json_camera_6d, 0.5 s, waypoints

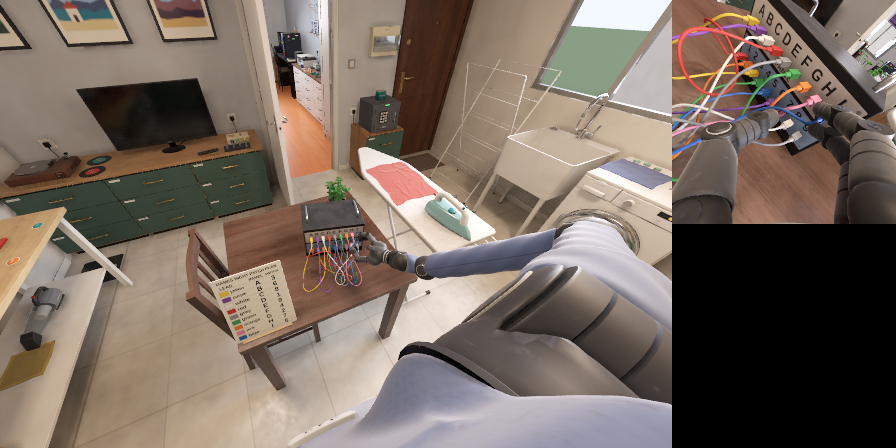R 96 110 1135, -64 -15 76, 47 -86 22, 41, tips 0 -18 177, 15 47 178, -15 44 178. Base. Camera 1738, 0 -72 -69
{"arm": {"position": [0.096, 0.110, 1.135], "rotation": [-0.615, -0.496, -0.613, 0.467, -0.856, 0.223], "gripper": 0.041, "thumb": [0.000, -0.018, 0.177], "index": [0.015, 0.047, 0.178], "middle": [-0.015, 0.044, 0.178]}, "base": [0.000, 0.000, 0.000]}

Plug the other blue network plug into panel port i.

{"arm": {"position": [0.099, 0.105, 1.139], "rotation": [-0.616, -0.495, -0.613, 0.467, -0.856, 0.223], "gripper": 0.047, "thumb": [0.000, -0.018, 0.177], "index": [0.015, 0.046, 0.178], "middle": [-0.015, 0.059, 0.179]}, "base": [0.000, 0.000, 0.000]}
